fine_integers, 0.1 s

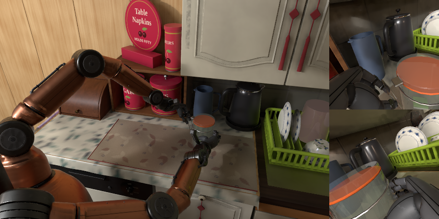R 733 90 72, 31 92 -25, 95 -32 0, 80, tips -4 -11 99, 18 82 104, 3 82 104, -12 81 102. L 691 172 115, 30 -49 -82, -85 -52 0, 7, tips 12 -25 105, 13 -53 105, 5 -37 62, -8 -34 56. Camera 133 -594 741, 42 74 -52, 87 -50 -1
73311,8983,7189,-16582,-11847,-12821,8026,-395,-1104,9867,1842,8189,10395,257,8175,10391,-1182,8072,10185,69132,17176,11478,23888,-13390,7614,713,1235,-2528,10469,1271,-5302,10544,549,-3700,6244,-834,-3396,5559

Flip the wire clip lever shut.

73293,9085,7022,-16576,-11865,-12840,6544,-693,539,10000,1782,7226,10478,230,7231,10349,-1130,7120,10236,69609,16471,11867,24286,-13615,6950,696,1260,-2539,10489,1250,-5279,10536,464,-3688,6247,-832,-3396,5569
